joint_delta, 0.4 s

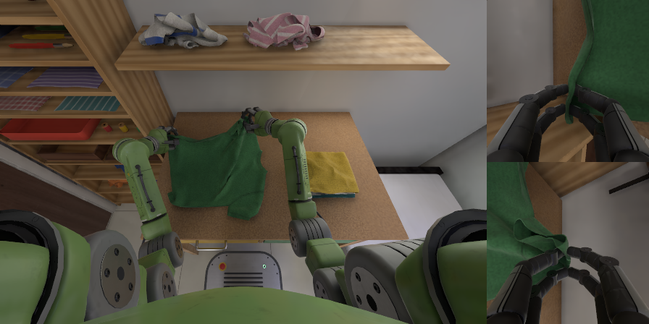R joints -6 -5 41 84 52 -73 6, 656 -14 981, 72 55 -42, 50 1 86, 0, tips 19 -9 145, 18 6 143, -18 5 143, -18 -5 143. L joints 22 -8 31 99 50 -88 4, 608 307 925, 79 -10 -60, -61 -1 -80, 0, tips 19 9 146, 18 -6 145, -18 -8 146, -18 7 145. Torso joints 669. Base. Head 0 57. Camera 102 1 1502, 54 0 -84, 0 -100 0

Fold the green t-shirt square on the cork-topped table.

R499549463437482542475500t500521488i500473483m500475485r500526484 L479533475454456546489501t500477487i500532479m500535477r500469480
